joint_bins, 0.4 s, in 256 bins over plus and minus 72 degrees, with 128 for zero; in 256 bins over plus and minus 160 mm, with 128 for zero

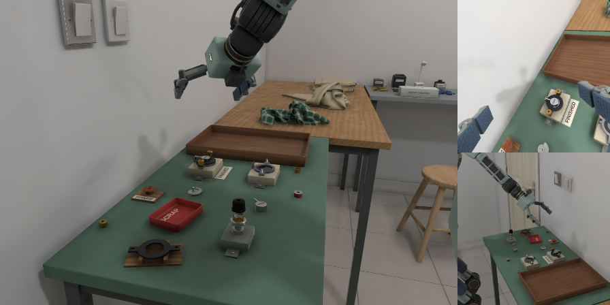R joints -3 21 -19 117 -117 13 -37, 617 -226 227, 64 -45 -62, -64 -76 -11, 138. Torso joints 333. Camera 208 522 388, 40 -85 -34, -90 -43 1

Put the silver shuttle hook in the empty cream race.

141 140 141 119 109 103 115 255 128
